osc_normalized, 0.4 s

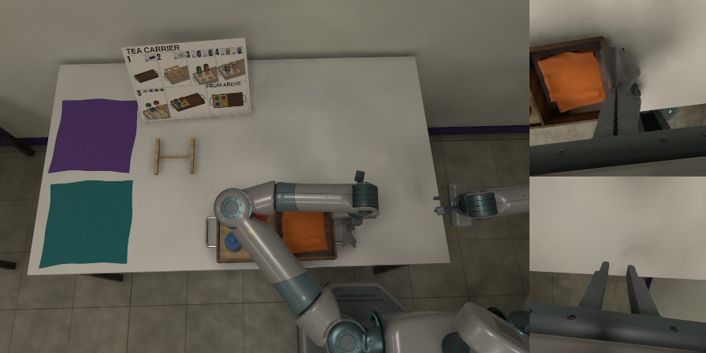R 478 -159 91, 26 1 -97, 97 4 26, 31. L 414 176 153, 0 0 -100, 2 -100 0, 2. Base. Camera 141 436 1417, 32 0 -95, -1 -100 0

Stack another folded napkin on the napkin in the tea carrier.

[0.000, 0.000, 0.000, 0.000, 0.000, 0.000, 0.52, -0.006, 0.267, -0.108, -0.008, -0.011, 0.000, 0.99, 0.000, 0.000, 0.000]
